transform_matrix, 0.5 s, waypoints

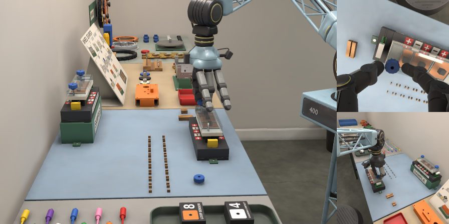R 434 -289 123, 0 -1 -100, 7 100 0, 32, tips 0 -29 176, 30 123 158, 0 26 178, -30 125 157. Camera 1043 862 558, -37 -86 -35, -92 39 0
matrix: -0.998 0.066 0.004 0.434 0.066 0.998 -0.005 -0.289 -0.005 -0.005 -1.000 0.123; gripper: 0.032; thumb: 0.000 -0.029 0.176; index: 0.030 0.123 0.158; middle: 0.000 0.026 0.178; ring: -0.030 0.125 0.157

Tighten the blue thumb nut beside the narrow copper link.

matrix: -0.723 -0.691 0.004 0.433 -0.691 0.723 -0.007 -0.289 0.002 -0.008 -1.000 0.122; thumb: 0.000 -0.028 0.176; index: 0.030 0.125 0.157
